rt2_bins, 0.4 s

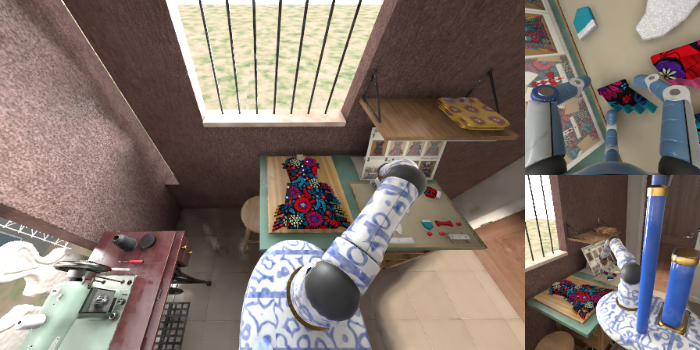R 554 -517 36, 22 -51 -83, -44 71 -55, 71, tips 0 -43 147, 38 21 147, -38 20 147. Base. Head 0 52. Camera 15 151 829, 62 0 -78, 0 -100 0

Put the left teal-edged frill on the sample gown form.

0 124 123 135 128 129 128 127 128 128 128 128 128 128 128 129 128 128 128 128 128 128
